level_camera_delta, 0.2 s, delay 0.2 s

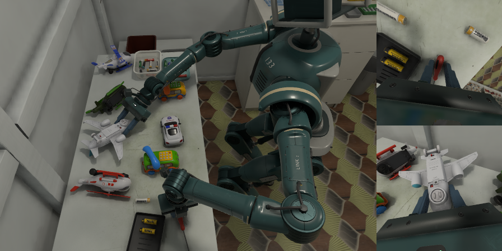R -263 822 634, -62 53 -57, -71 -8 70, 46. L -28 839 303, 0 100 0, 96 0 28, 28. Base. Camera 1614, 0 79 62, 100 0 0

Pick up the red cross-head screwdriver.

R500500500500500500491 L500511500500500500500 B500500500
